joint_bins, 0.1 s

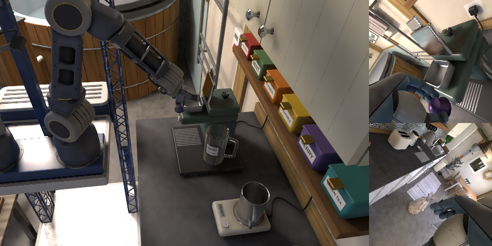R joints -36 -9 7 92 -25 70 46, 516 83 1471, 0 0 -100, 100 0 0, 81, tips 13 -10 103, 18 89 104, 3 90 105, -11 90 102. L joints 63 7 -29 134 125 -36 -71, 109 499 1168, 1 -1 -100, 91 -41 1, 22, tips 13 -20 105, 19 -54 105, 5 -55 105, -9 -36 47. Torso joints 683. Camera 936 361 1851, -72 14 -68, 15 99 4

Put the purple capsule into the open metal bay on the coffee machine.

128 128 128 128 128 128 128 255 128 128 128 128 128 128 128 128 128 128 128 128 139 135 125 121 127 144 109 22 128 128 128 128 128 128 128 128 128 128 128 128 128
